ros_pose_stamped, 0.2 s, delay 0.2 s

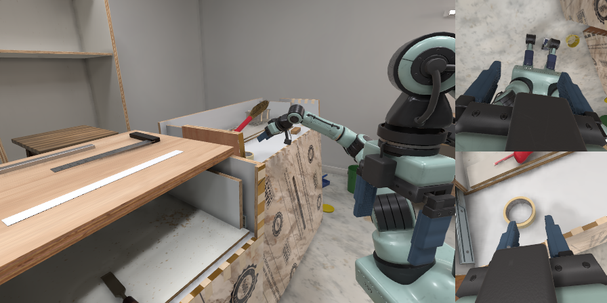R 148 -734 1020, 41 -67 -61, -86 -52 -1, 44. L 233 115 1121, 0 0 -100, 0 -100 0, 94. Camera 505 364 1349, -15 -93 -33, -99 17 -3
right_pose: {position: {x: 0.1484, y: -0.7340, z: 1.0196}, orientation: {x: 0.782, y: -0.443, z: 0.385, w: 0.212}}
right_gripper: {position: 0.0444}
left_pose: {position: {x: 0.2331, y: 0.1152, z: 1.1214}, orientation: {x: 1.000, y: 0.000, z: 0.000, w: 0.000}}
left_gripper: {position: 0.0940}

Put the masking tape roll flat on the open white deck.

right_pose: {position: {x: 0.1465, y: -0.7314, z: 1.0226}, orientation: {x: 0.782, y: -0.443, z: 0.384, w: 0.212}}
left_pose: {position: {x: 0.2331, y: 0.1151, z: 1.1214}, orientation: {x: 1.000, y: 0.000, z: 0.000, w: 0.000}}
